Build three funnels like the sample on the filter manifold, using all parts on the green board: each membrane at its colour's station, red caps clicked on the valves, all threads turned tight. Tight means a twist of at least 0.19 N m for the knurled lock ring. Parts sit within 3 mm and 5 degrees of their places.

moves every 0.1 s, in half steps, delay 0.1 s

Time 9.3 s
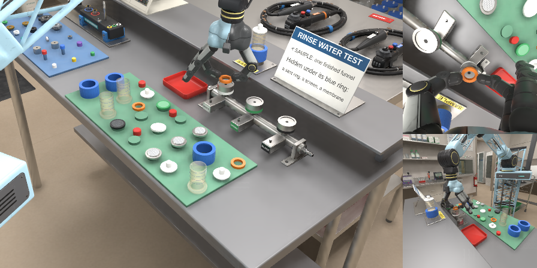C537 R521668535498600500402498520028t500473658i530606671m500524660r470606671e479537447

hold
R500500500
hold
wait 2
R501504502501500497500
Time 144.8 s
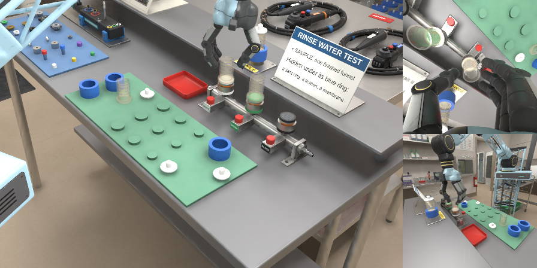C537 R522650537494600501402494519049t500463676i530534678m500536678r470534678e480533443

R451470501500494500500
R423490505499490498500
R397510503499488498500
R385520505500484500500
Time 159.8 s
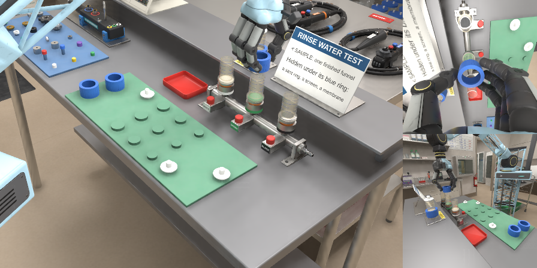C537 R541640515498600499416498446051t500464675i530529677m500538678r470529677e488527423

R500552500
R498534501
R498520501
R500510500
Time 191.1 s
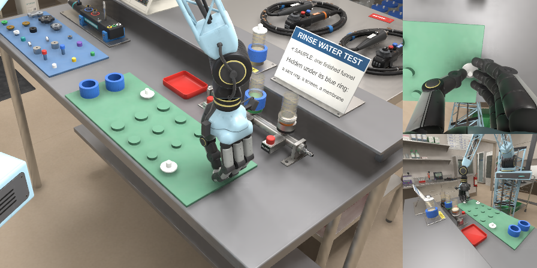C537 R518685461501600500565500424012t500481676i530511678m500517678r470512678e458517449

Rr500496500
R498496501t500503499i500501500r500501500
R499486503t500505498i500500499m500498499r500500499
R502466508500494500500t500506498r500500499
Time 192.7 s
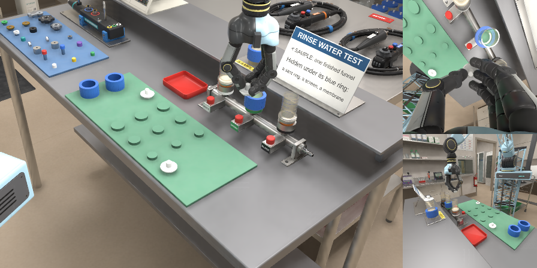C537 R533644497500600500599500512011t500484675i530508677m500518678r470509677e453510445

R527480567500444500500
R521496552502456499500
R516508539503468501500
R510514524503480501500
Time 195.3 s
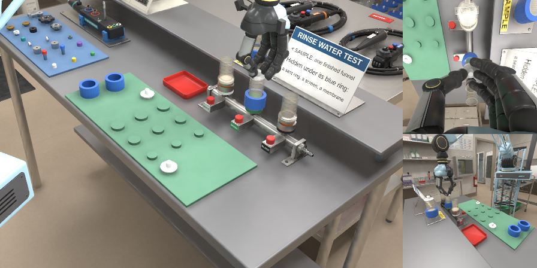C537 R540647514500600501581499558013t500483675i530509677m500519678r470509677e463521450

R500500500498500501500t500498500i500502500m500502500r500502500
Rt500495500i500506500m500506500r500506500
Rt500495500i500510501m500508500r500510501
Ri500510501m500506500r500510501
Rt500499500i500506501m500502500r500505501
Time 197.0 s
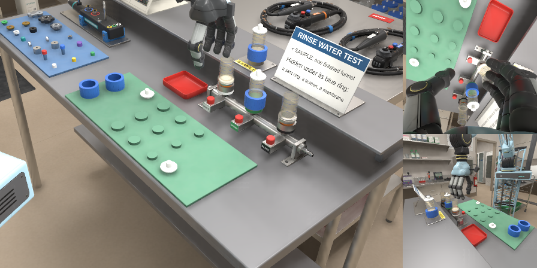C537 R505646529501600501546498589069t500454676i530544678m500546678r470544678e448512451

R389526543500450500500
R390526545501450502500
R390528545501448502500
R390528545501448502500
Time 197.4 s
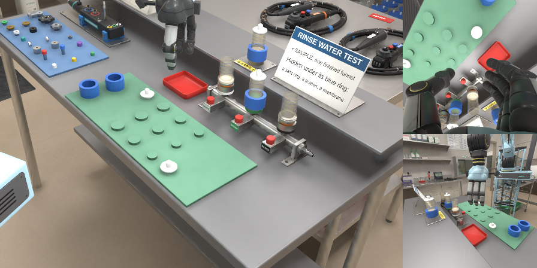C537 R483652539501600502513498599068t500453676i530544678m500545678r470544678e443512455

R388528546500450500500
R388528544500450500500
R388532544501454502500
R392534544503460501500
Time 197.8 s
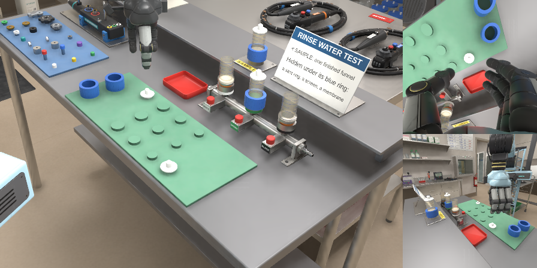C537 R461657548500600502477499597068t500453676i530544678m500545678r470544678e437514460

R404544540503468501500
R416556534502474499500
R440564523500480500500
R461562516501488502500
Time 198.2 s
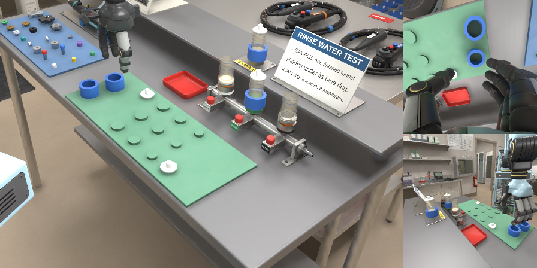C537 R442667556500600502456498590068t500453676i530544678m500545678r470544678e432520468

R481548508503494501500
R492532502
R497516499
hold
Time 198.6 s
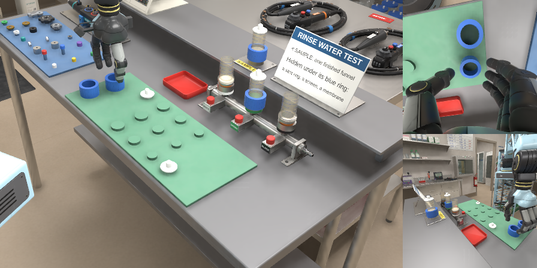C537 R439676558499600503452497588068t500453676i530544678m500545678r470544678e431526473

hold
hold
hold
R501514502
R501528502
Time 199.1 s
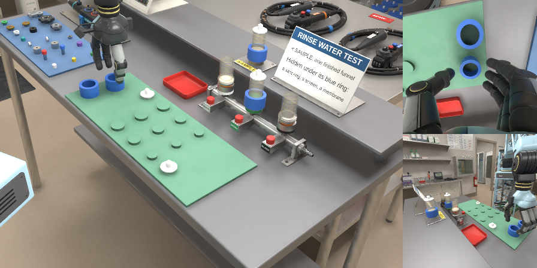C537 R439676558499600503453497588068t500453676i530544678m500545678r470544678e431526473

R500538500
R502536499501500502500
R501528497
R502516499t500502500i500499500m500498500r500498500
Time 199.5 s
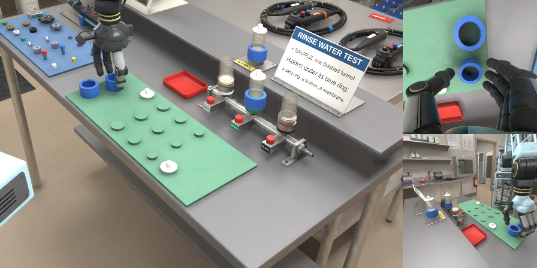C537 R439683558499600503453497588068t500453676i530544678m500545678r470544678e432530476

R500508500500500500500t500505500i500495500m500495500r500495500
R500504500t500508500i500492500m500492500r500492500
Rt500511500i500489500m500489500r500489500
Rt500512500i500488500m500488500r500488500
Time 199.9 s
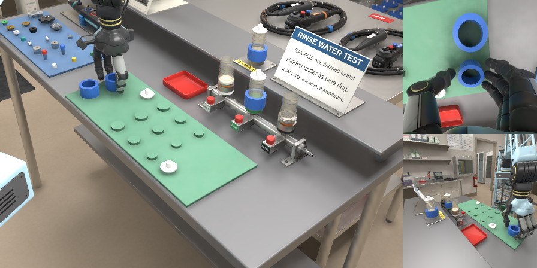C537 R439685558499600503453497588061t500457676i530540678m500541678r470540678e433532477

Rt500512500i500489500m500488500r500489500
Rt500502499i500502500m500499499r500502500
Rt500505498i500503499m500497498r500503499
Rt500508497i500503499m500494498r500502499
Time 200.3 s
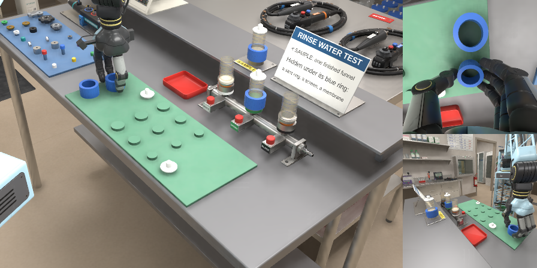C537 R439685558499600503453497588052t500462677i530529678m500538679r470529678e433532477

hold
R500494500t500508498i500497500m500490499r500497500
R500486500
R504464498500498500500
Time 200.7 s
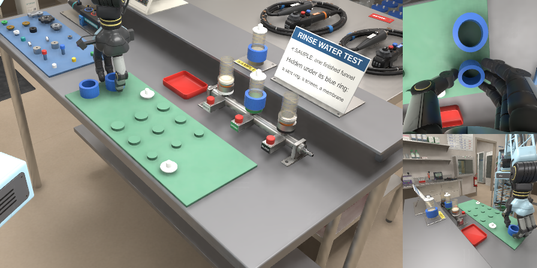C537 R439685558499600503453497588052t500464675i530532677m500539678r470531677e433532477

R512438496500492500500t500508499i500498500m500489498r500498500
R528414492500484500500
R546404489500472500500
R567406485498460501500
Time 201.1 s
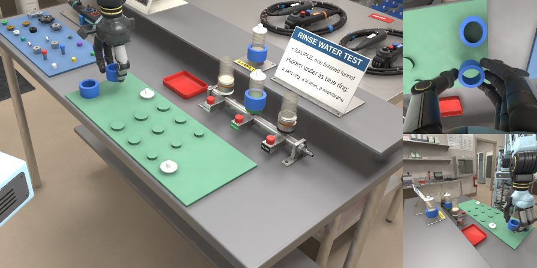C537 R441674557499600503448496585051t500465675i530529677m500539679r470529677e434525472

R585418482498448501500t500508498i500499500m500487498r500499500
R603440477498438501500
R613458474500432500500
R617470474500430500500
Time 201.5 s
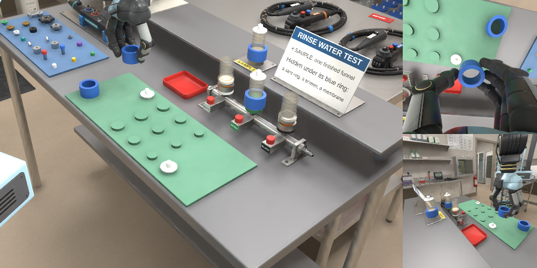C537 R457658553498600502422497563051t500465675i530528677m500539679r470528677e445519460

R617472474500430500500
R616472475498428501500
R617472474500428500500
R616472472500428500500
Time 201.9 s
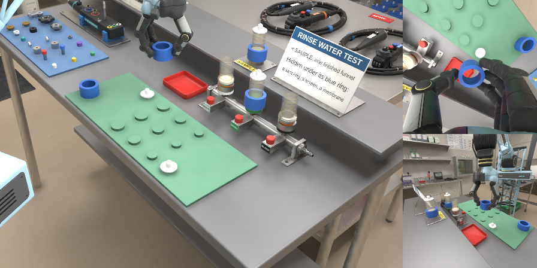C537 R480652548497600501402497518051t500465675i530528677m500539679r470528677e461521451

R616474472500430500500
R611470475500432500500
R608468477500434500500
R595466479502440499500
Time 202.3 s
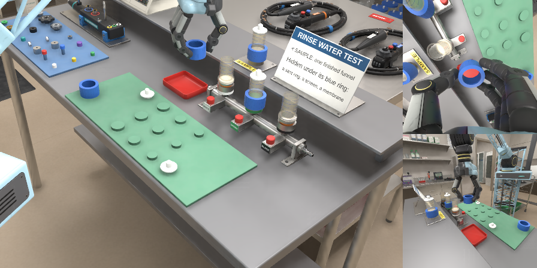C537 R503646542497600499405497470051t500465675i530528677m500539679r470528677e474526443

R578474481502452499500
R554488487501464497500
R535504493499476498500
R519522497500488500500
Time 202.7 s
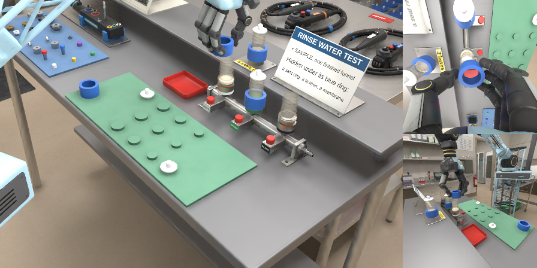C537 R519641537497600499421497439051t500465675i530528677m500539679r470528677e482530438

R508538498500496500500
R502544499
R498540501
R498532501
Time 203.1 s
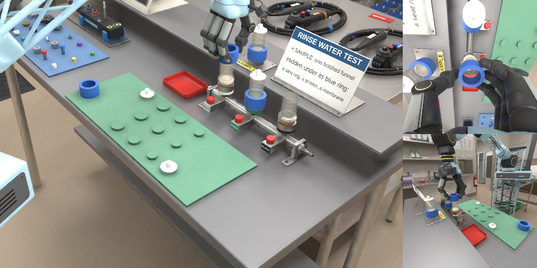C537 R522647537498600499425497434051t500465675i530528677m500539679r470528677e484534438

R500520500
R500510500
hold
hold
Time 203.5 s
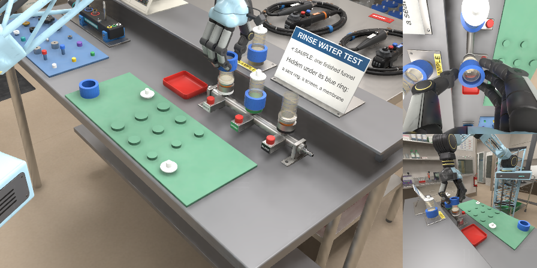C537 R522652537498600499425497434051t500465675i530528677m500539679r470528677e485536439

hold
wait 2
R500502500496500502500
R500504500495500503500
hold
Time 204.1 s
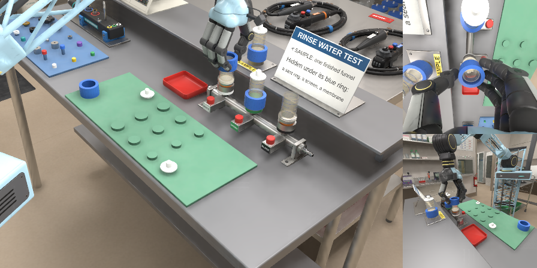C537 R522652537497600497425496434051t500465675i530528677m500539679r470528677e485536440

R500504500
R500504500
R500506500
R500508500
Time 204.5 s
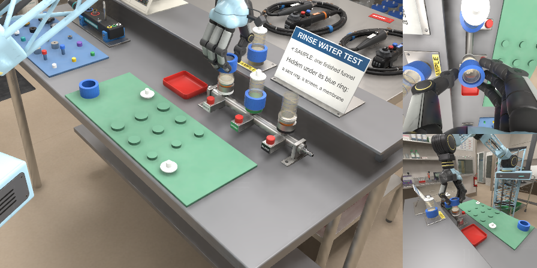C537 R522653537497600496425495434051t500465675i530528677m500539679r470528677e485538441

R499506498
hold
R500502500
hold
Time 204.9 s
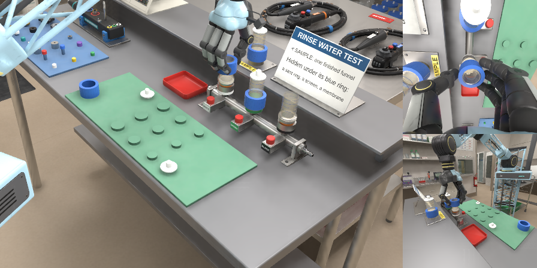C537 R522654537497600496425495434051t500465675i530528677m500539679r470528677e485538441

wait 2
R500508500501496502500
R500520500501490502500
R502540499500480500500
R501552502500472500500
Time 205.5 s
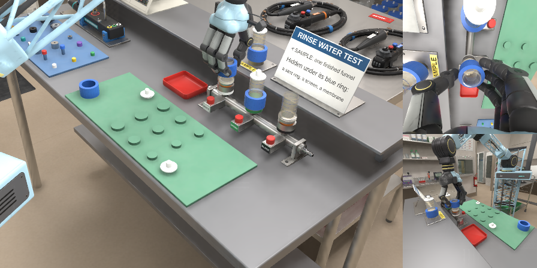C537 R522657537496600496428495431051t500465675i530528677m500539679r470528677e486540441

R498550501500468500500
R500536500500468500500
R499518498500474500500
R500508500500484500500
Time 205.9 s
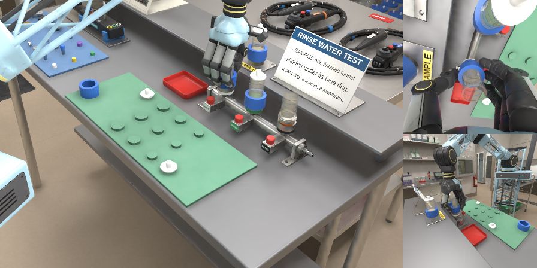C537 R522666537497600495444494417051t500465675i530528677m500539679r470528677e489546442

R500504500
R500502500500498500500
hold
hold
R499502498500530500500t500509499i500499500m500486497r500499500
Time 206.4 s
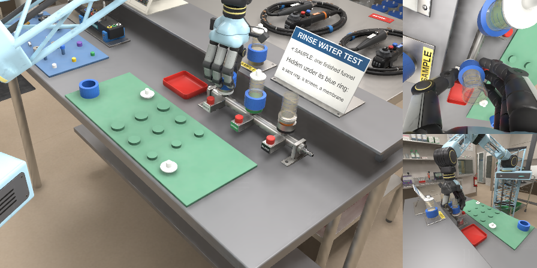C537 R522666537497600495449494414051t500465675i530528677m500539679r470528677e489547443

R501502497500560500500t500512497i500497499m500484496r500498499
R501502497499586498500r500497499
R501502497499596498500t500513497
R501502497500602500500
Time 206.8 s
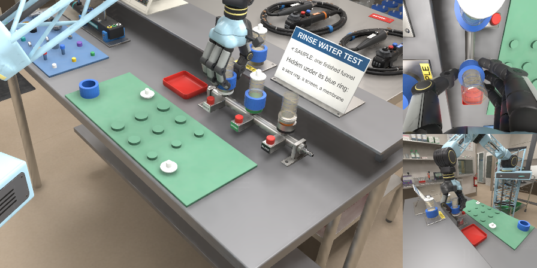C537 R522667537496600497418495444051t500465675i530526676m500539678r470526676e488545444

R500502496500602500500
R500502496500602500500
R498502496500602500500
R497502495500604500500
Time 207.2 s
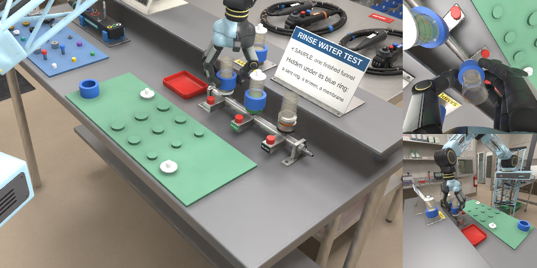C537 R523667536495600501401495511050t500465675i530526676m500539678r470525676e483540446

R495502496498602501500
R495502496498602501500
R496502497500602500500
R495502498500602500500
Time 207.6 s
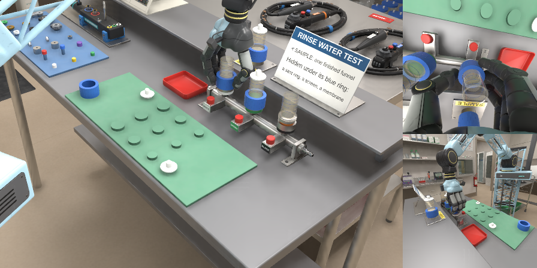C537 R522667536496600504433495574051t500465675i530526676m500539678r470525676e477535449

R495502498500602500500i500498500m500483496
R495502498500602500500
R493502499500602500500
R494502501500602500500
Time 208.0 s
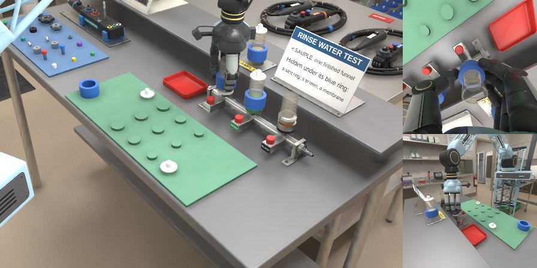C537 R522667535500600506497494600050t500465675i530526676m500539678r470525676e469531454

R494502501500602500500
R495502503500602500500
R495502503500602500500
R496502505497602499500
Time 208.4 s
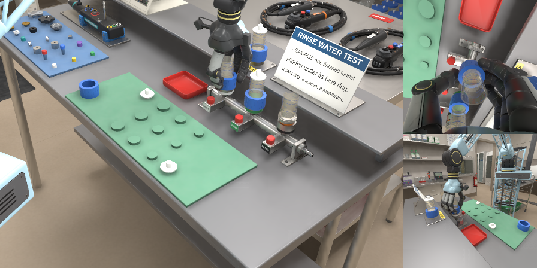C537 R521667536503600505563494577050t500465675i530526676m500539678r470525676e459530460

R497502504497602499500
R497502504499602498500
R497502504500602500500
R500502504500602500500
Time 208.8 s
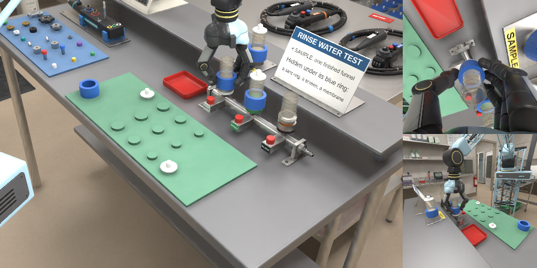C537 R521667536505600501598495517051t500465675i530526677m500539678r470525676e450532468

R500502504499602498500
R500502504499600498500
R500502504499598498500
R502502504500598500500
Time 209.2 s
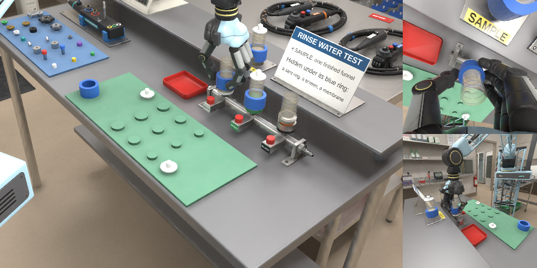C537 R521667537505600497586495449051t500465675i530526677m500539678r470525676e442536475

R504502503500598500500
R503502501500598500500
R503502501498598501500
R503502501498596501500
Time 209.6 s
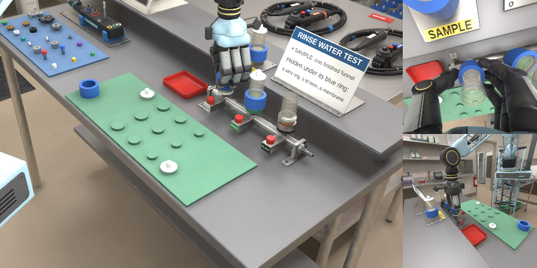C537 R521667537502600495534495406050t500465675i530526677m500539678r470525676e438542481

R504502500500596500500
R504500498499598498500
R504502498497600499500
R504502498498592501500
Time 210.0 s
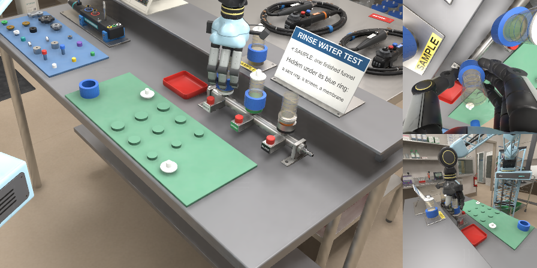C537 R522667537498600495467495406051t500465675i530526677m500539678r470525676e436547484

R501500497500578500500m500483497
R501500497500552500500t500506499i500499500m500492499
Rt500499500i500501500m500500501r500501500
Rm500501500
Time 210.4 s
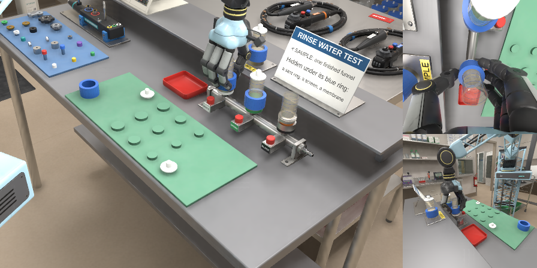C537 R522667537496600496428495431051t500465676i530526677m500539678r470525676e434550486

Ri500501500
R500500500500500500500t500499500i500502500m500501499r500502500
Rt500499500i500502500m500502500r500502500
Rt500495500i500506500m500506500r500507500
Rt500490500i500513501m500508500r500513501
Rt500492500i500513501m500506500r500513501
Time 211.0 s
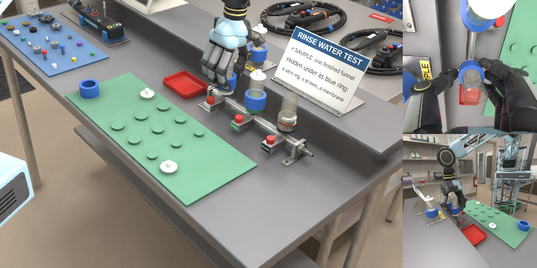C537 R522667537496600496428495431057t500462676i530529677m500543678r470528676e434550486

Rt500495500i500510501m500502500r500510501
R500500500500482500500t500499500m500499500r500505501
R498500501500452500500m500497500
R498500501500424500500m500497500
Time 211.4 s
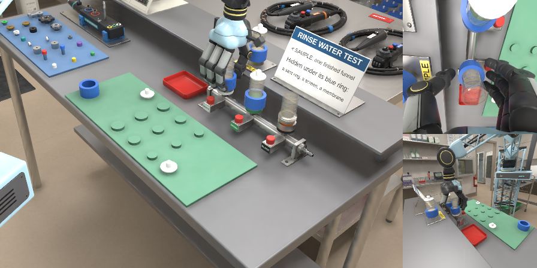C537 R522667537496600496430494429069t500455676i530541678m500548678r470541678e434550486

R496498502502410499500i500501500m500497500
R497498499502404499500m500497500
R496498500502402499500
R496500497500400500500m500498500e510478485
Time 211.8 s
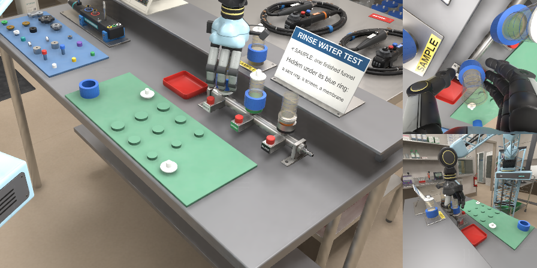C537 R522667537499600495481495402066t500455676i530542678m500545678r470542678e436546484

R496500500500400500500
R496500497501402502500
R499498498501402502500
R500498496501402502500
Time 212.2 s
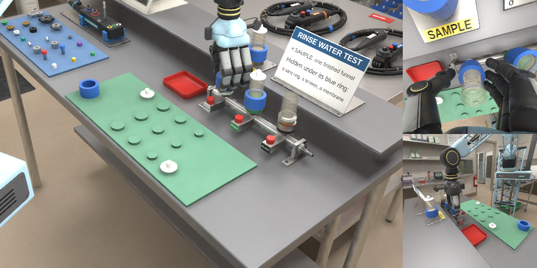C537 R521667537502600496548495413064t500455676i530542678m500543678r470542678e439541480

R498500496501400502500
R496498497503402501500
R498500496501402502500
R500498496501402502500
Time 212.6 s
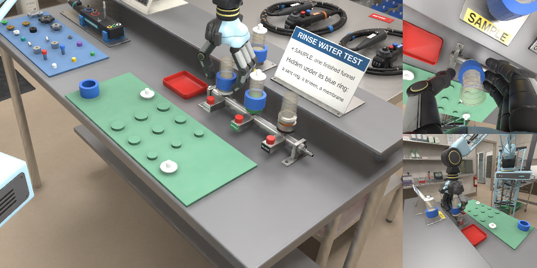C537 R521667537504600499593496464064t500455676i530542678m500543678r470542678e445536474

R501500497501400502500
R503498496501402502500
R501498497500402500500
R501500497500402500500
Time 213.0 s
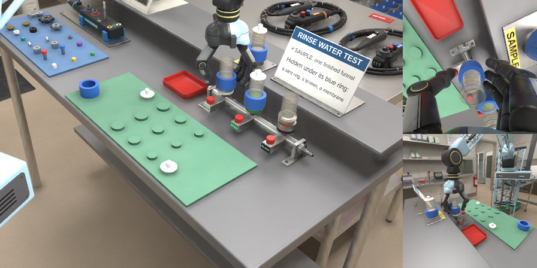C537 R521667536503600501595497531064t500455676i530542678m500543678r470542678e452532468

R501500497499400503500
R504498498499398503500
R504498498499396503500
R502500499500396500500
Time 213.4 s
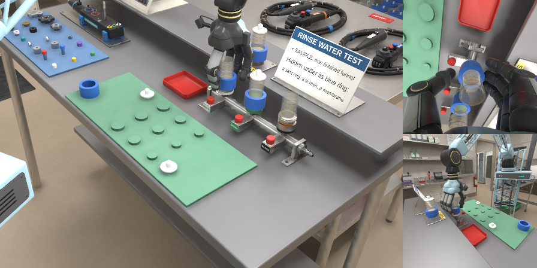C537 R521667536501600502552498585064t500455676i530542678m500543678r470542678e460531461

R504500498500396500500
R503500501500396500500
R503500501498396501500
R503500501498396501500
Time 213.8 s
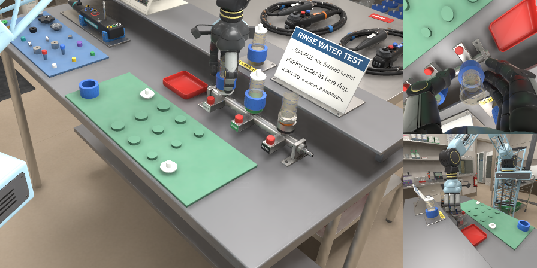C537 R522667536500600502482498598064t500455676i530542678m500543678r470542678e468532455

R503500501500398500500
R503498501500398500500
R501498502500396500500
R499500503500396500500
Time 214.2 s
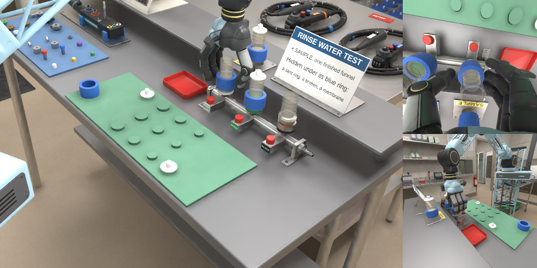C537 R522667536499600501422499562064t500455676i530542678m500543678r470542678e475535450

R499502503500396500500
R501500502500396500500
R499498503502398499500
R499500503502400499500
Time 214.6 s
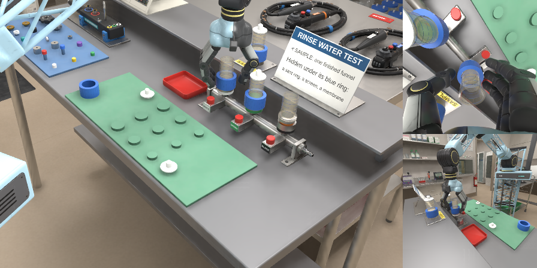C537 R522667536499600499400499494064t500455676i530542678m500543678r470542678e481538446

R498498501502402499500
R497500504500402500500
R498500501500410500500t500504500i500496500m500496500r500496500
R498500501500424500500t500507500i500493500m500492500r500493500
